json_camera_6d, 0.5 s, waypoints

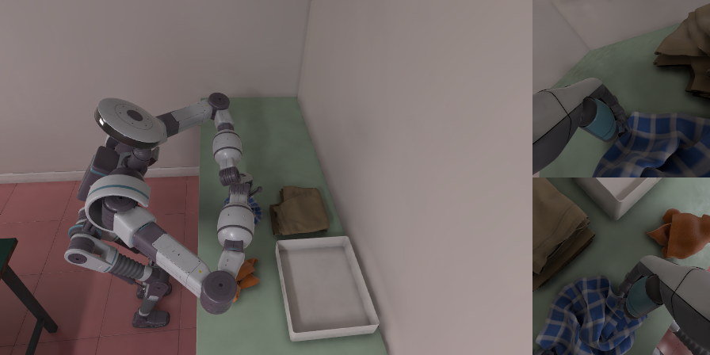R -123 199 1682, -24 12 96, 20 98 -7, 0, tips 22 54 150, 29 70 153, 6 67 152. L -112 83 1871, -4 70 72, -43 63 -64, 0, tips 21 -56 148, 29 -68 153, 6 -68 152. Base. Camera 1371, 6 -72 -69
{"right": {"position": [-0.123, 0.199, 1.682], "rotation": [0.951, -0.171, 0.257, 0.195, 0.978, -0.072], "gripper": 0.000, "thumb": [0.022, 0.054, 0.150], "index": [0.029, 0.070, 0.153], "middle": [0.006, 0.067, 0.152]}, "left": {"position": [-0.112, 0.083, 1.871], "rotation": [0.901, 0.338, -0.273, -0.433, 0.634, -0.641], "gripper": 0.000, "thumb": [0.021, -0.056, 0.148], "index": [0.029, -0.068, 0.153], "middle": [0.006, -0.068, 0.152]}, "base": [0.000, 0.000, 0.000]}

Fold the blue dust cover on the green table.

{"right": {"position": [-0.122, 0.200, 1.682], "rotation": [0.951, -0.171, 0.257, 0.195, 0.978, -0.072], "gripper": 0.000, "thumb": [0.024, 0.068, 0.144], "index": [0.029, 0.057, 0.148], "middle": [0.007, 0.063, 0.150]}, "left": {"position": [-0.114, 0.088, 1.871], "rotation": [0.899, 0.344, -0.271, -0.435, 0.629, -0.645], "gripper": 0.000, "thumb": [0.024, -0.069, 0.144], "index": [0.029, -0.055, 0.148], "middle": [0.006, -0.064, 0.151]}, "base": [0.000, 0.000, 0.000]}
